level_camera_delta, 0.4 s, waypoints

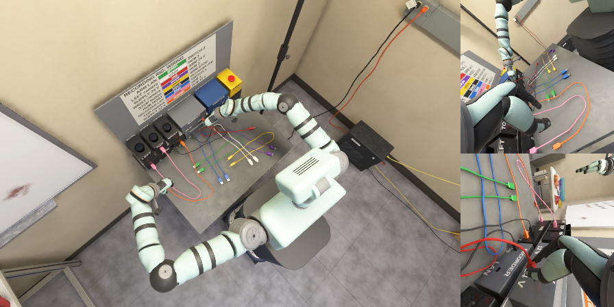R -69 1163 609, -40 81 42, -72 0 -69, 3, tips 14 28 105, 14 49 106, 5 38 52. L -212 1068 221, 0 100 0, -61 0 -79, 13, tips 13 -22 104, 13 -57 105, 5 -37 62. Base. Camera 1304, 5 94 34, 100 -6 0

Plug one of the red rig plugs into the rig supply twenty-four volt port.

R494499508500500500498t501509498i500490497 L500500500501500500499t500500500i500500500m500500500 B500500500
